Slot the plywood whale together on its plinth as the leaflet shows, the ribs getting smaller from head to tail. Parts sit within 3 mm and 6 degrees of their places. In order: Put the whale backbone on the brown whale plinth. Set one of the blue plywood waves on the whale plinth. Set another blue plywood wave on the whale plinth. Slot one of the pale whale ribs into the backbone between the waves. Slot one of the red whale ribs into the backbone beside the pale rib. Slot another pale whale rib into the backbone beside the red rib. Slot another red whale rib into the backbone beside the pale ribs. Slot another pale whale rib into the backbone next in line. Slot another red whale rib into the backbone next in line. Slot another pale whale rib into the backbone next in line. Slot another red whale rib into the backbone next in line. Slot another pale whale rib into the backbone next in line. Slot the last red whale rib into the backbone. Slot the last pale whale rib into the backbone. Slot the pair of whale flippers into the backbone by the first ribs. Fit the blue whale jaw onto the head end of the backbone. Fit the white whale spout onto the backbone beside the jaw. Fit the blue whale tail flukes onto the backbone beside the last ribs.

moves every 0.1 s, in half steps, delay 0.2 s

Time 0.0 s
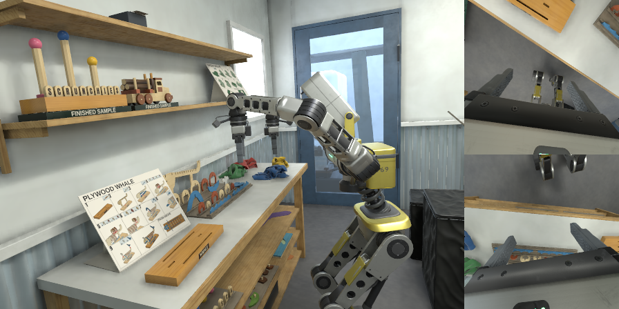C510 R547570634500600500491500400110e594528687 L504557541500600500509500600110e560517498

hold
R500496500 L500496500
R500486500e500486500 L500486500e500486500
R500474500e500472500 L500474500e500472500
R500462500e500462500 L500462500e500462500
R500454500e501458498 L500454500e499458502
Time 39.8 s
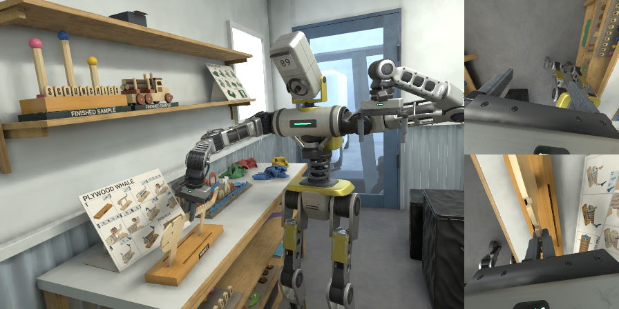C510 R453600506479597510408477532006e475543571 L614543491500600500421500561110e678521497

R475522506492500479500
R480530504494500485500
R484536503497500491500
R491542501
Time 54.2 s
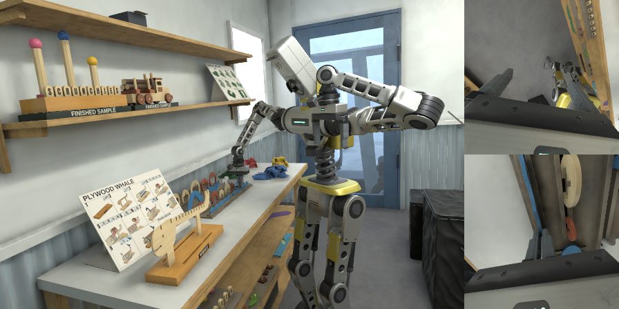C510 R500630695500600500408500540005e542519714 L575543497500600500456500590110e635521473

R476438471499506497500
R461436453497508495500e500506500
R449440439497510495500e483524501
R442448428496512492500
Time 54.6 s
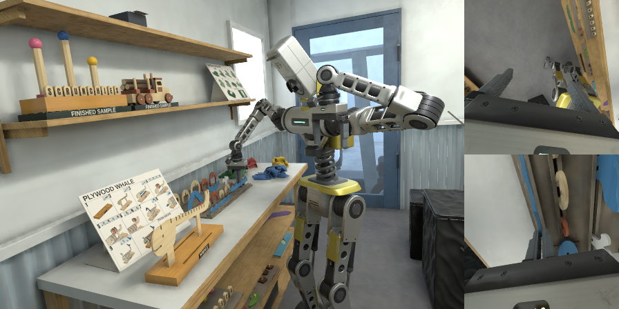C510 R498620692501600500409501542005e545516714 L575543497500600500456500590110e635521473

R436456424496512494500
R433474421496512494500
R432488419496514494500
R431498416496514492500
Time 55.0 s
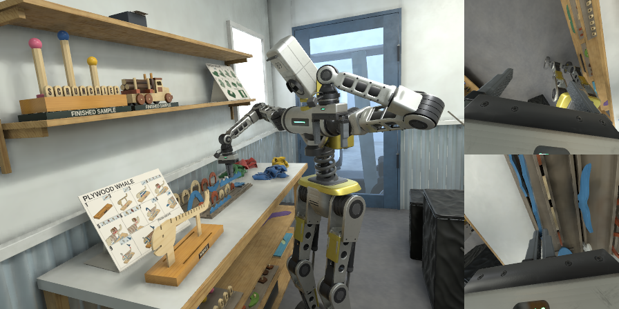C510 R486608677506600497413506549005e538522713 L575543497500600500456500590110e635521473

R430500418496514494500
R436502424497512495500
R446504434497510497500
R459504451497508497500
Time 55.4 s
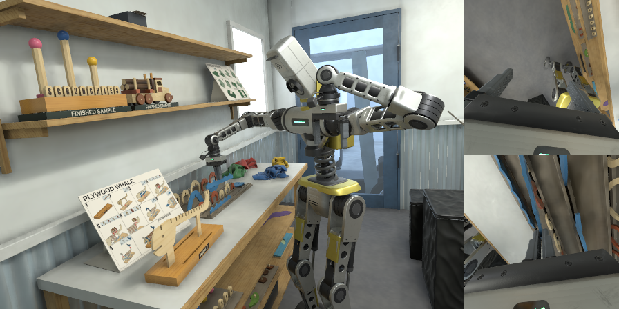C510 R471607659510599493419513558005e521534706 L575543497500600500456500590110e635521473

R473504468498506499500
R486502485
hold
R500500500
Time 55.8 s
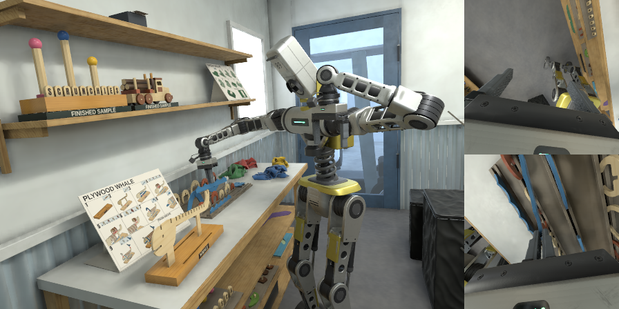C510 R461608648512599491423516562005e510540697 L575543497500600500456500590110e635521473

hold
B500500501
B502500508
B504500520
B507500534
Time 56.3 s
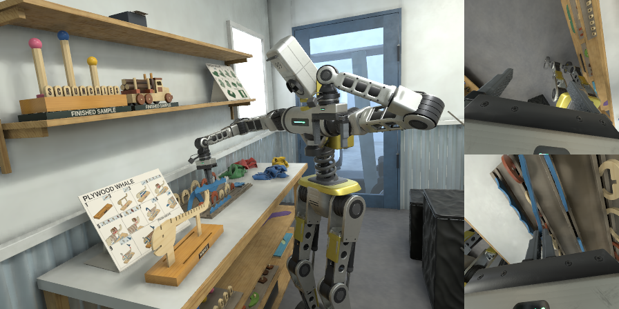C510 R461608648512599490423515563005e510541697 L575543497500600500456500590110e635521473

R499500497 L501500498 B509500547
B511501558
R499500497 B513501567
L503502499 B514501572
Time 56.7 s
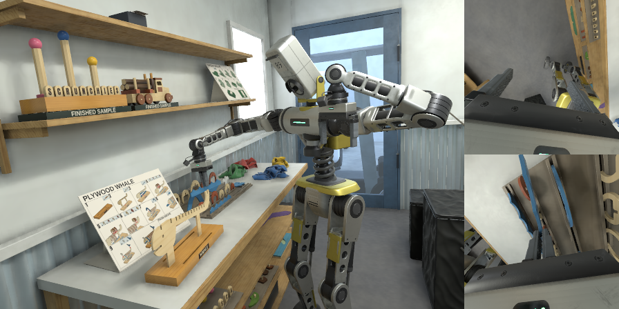C510 R454608634513599492418515555005e499541687 L582543494500600500448500585110e644521477

R501500498 B515501573
B514501572
B513501568
B512501561
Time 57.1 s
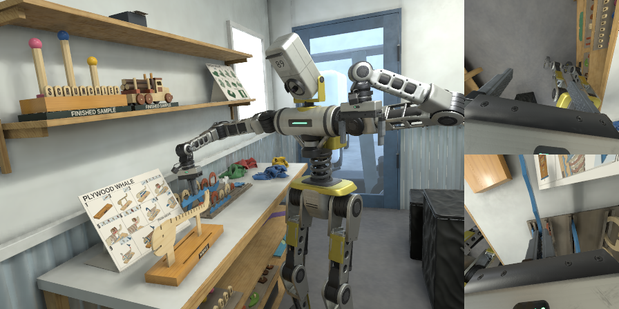C510 R445608600514599495408515537005e477541661 L600544490500600500431500573110e664522486

B510500552
B508500540
L497498501 B505500527
R499498504 B502500512
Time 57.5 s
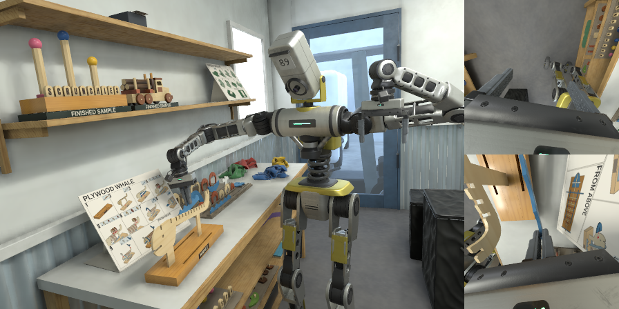C510 R443608569515599498403515519005e462541635 L615544490500600500419500558110e679522499

hold
R499500504
hold
hold
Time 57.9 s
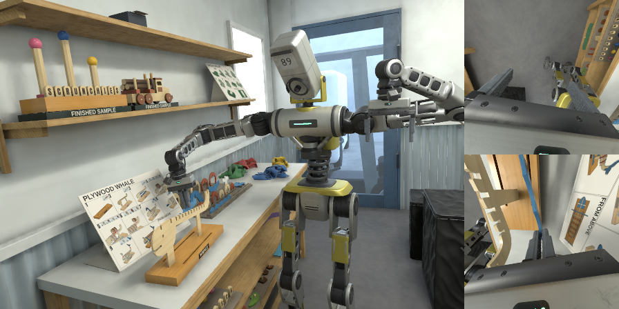C510 R443608561515599498402515514005e460541629 L619543491500600500416500554110e682521502

hold
hold
R498502487500502500500
R495504471499504497500
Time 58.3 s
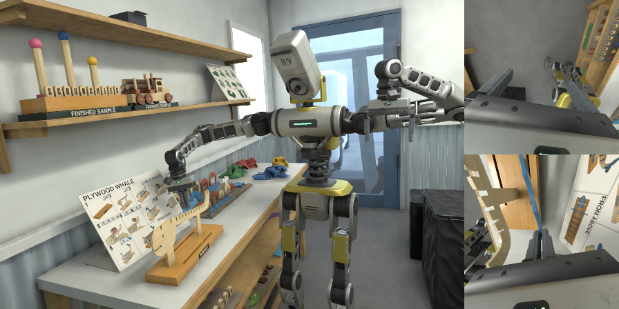C510 R443608561515599498402515514005e460541629 L619543491500600500416500554110e682521502

R492506453499506496500
R488510439499510496500
R485514424499512496500
R483516412497514495500
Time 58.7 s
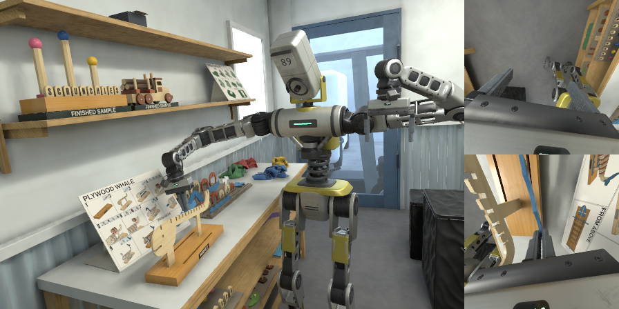C510 R442609554517598497403518518005e459543624 L619543491500600500416500554110e682521502

R483518406498514493500
R484520408497514495500
R486524422497512495500
R488528439497510497500
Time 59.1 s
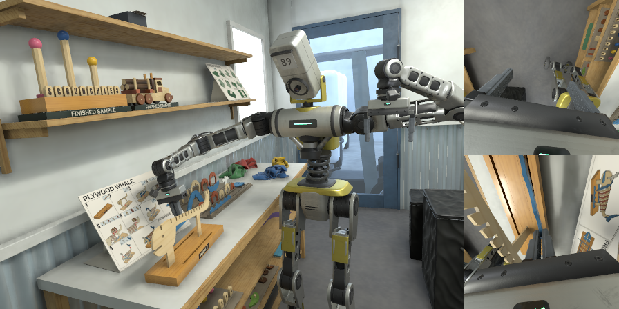C510 R438613535522597494407523527005e458549605 L619543491500600500416500554110e682521502

R491530463498506499500
R495528484
R497518495
hold
